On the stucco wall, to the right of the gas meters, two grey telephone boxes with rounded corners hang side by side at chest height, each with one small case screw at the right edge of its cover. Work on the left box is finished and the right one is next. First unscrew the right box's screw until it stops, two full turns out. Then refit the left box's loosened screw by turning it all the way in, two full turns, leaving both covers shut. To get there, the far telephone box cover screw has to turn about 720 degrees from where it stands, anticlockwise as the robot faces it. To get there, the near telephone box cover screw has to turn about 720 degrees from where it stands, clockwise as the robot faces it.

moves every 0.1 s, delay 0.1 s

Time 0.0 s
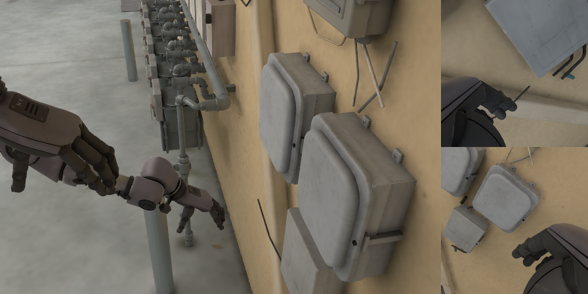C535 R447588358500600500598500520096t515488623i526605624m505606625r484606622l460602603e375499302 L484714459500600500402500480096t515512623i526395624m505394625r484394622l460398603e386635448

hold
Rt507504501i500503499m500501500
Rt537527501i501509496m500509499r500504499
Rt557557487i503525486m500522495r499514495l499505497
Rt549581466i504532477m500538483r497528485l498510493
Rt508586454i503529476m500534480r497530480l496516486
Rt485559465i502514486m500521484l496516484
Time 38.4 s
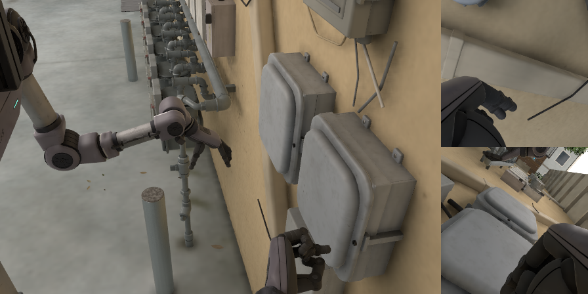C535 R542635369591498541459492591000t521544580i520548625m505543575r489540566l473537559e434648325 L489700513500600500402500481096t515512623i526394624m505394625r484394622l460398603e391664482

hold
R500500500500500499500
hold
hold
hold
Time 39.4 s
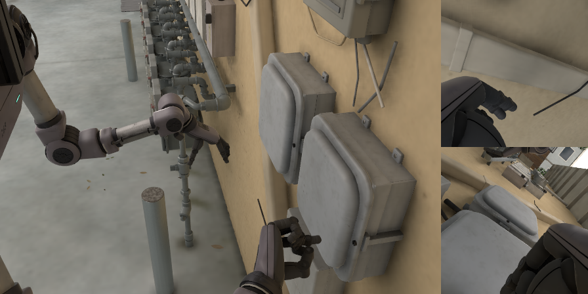C535 R539634377592498540460492591000t521544580i520547625m505543575r489540566l473537559e429649329 L488700521500600500402500481096t515512623i526394624m505394625r484394622l460398603e389664488

B500557500
B500563500
B499565500
B499566499
B500567499
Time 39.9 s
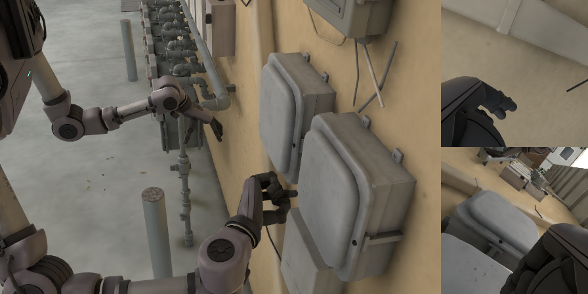C535 R533634408592498540460492591000t521544580i520547625m505543575r489540566l473537559e423649359 L481700552500600500402500481096t515512623i526394624m505394625r484394622l460398603e383664517

B500564500
B500557500
B500550500
B500541500
B499532500
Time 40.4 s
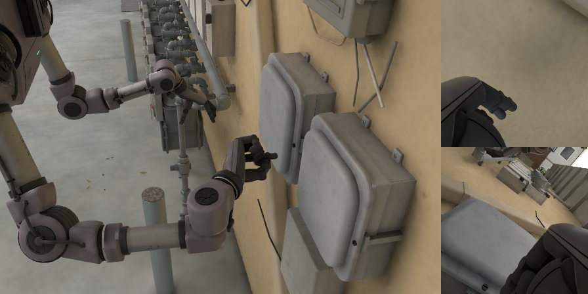C535 R527635438592498540460492591000t521544580i520547625m505543575r489540566l473537559e417649390 L475700582500600500402500481096t515512623i526394624m505394625r484394622l460398603e377664549

B499519500
B500508500
hold
hold
hold
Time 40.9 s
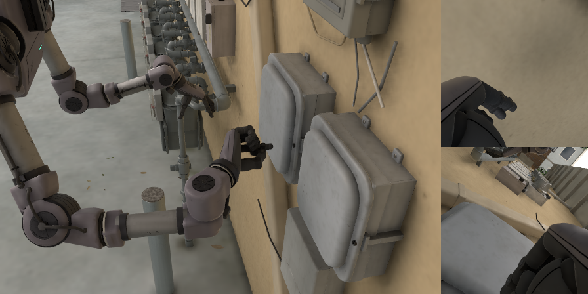C535 R526634445592498540460492591000t521544580i520547625m505543575r489540566l473537559e415649400 L474700589500600500402500481096t515512623i526394624m505394625r484394622l460398603e375664558

hold
hold
R506501502500504500500
R511502505500509501500
R514503507500512501500
R514503507500512501500
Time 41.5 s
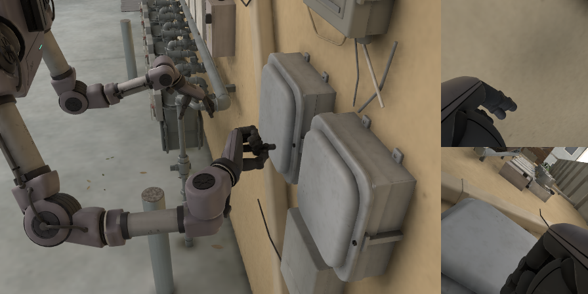C535 R528635446594498534466492594000t521544580i520547625m505543575r489540566l473537559e415650401 L474700589500600500402500481096t515512623i526394624m505394625r484394622l460398603e375664558

R511503505500509501500
R507501503500506501500
R504501501
R502500501500501500500
hold
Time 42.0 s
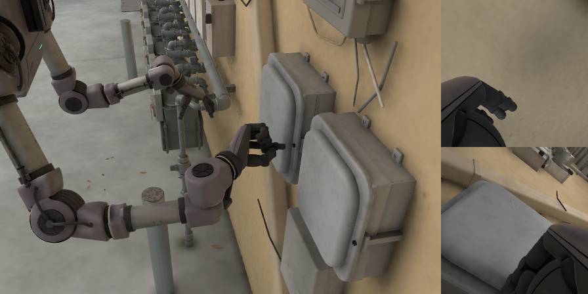C535 R533636448598500520480491598000t521544580i520547625m505543575r489540566l473537559e415652406 L474700589500600500402500481096t515512623i526394624m505394625r484394622l460398603e375664558

hold
hold
R507501501499500500500
R513501502498501500500
R512500502
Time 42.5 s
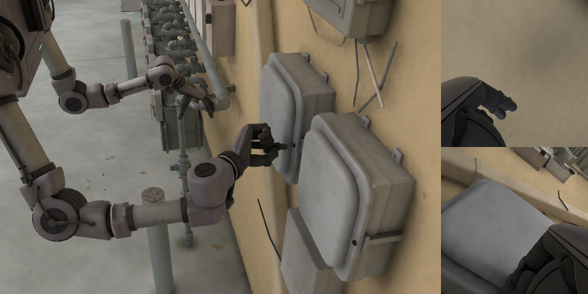C535 R535637448598500520480492598000t521544580i520547625m505543575r489540566l473537559e416652407 L474700589500600500402500481096t515512623i526394624m505394625r484394622l460398603e375664558

R507500501
R503501499
R502500498
R503500497
R503500496
